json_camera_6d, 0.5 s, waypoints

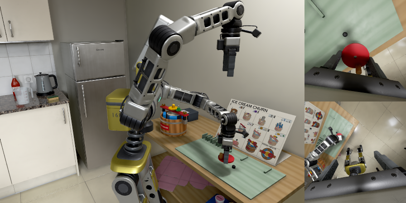R 286 -118 806, 2 95 30, -18 30 -94, 110. L 381 285 1100, 3 95 30, -32 29 -90, 79. Base. Camera 712, -2 -95 -30
{"right": {"position": [0.286, -0.118, 0.806], "rotation": [0.984, 0.032, -0.178, -0.179, 0.301, -0.937], "gripper": 0.110}, "left": {"position": [0.381, 0.285, 1.100], "rotation": [0.947, 0.071, -0.312, -0.319, 0.290, -0.902], "gripper": 0.079}, "base": [0.000, 0.000, 0.000]}

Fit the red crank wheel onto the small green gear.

{"right": {"position": [0.286, -0.118, 0.806], "rotation": [0.984, 0.031, -0.178, -0.179, 0.301, -0.937], "gripper": 0.110}, "left": {"position": [0.327, 0.198, 1.217], "rotation": [0.968, -0.096, 0.232, 0.250, 0.286, -0.925], "gripper": 0.069}, "base": [0.000, 0.000, 0.000]}
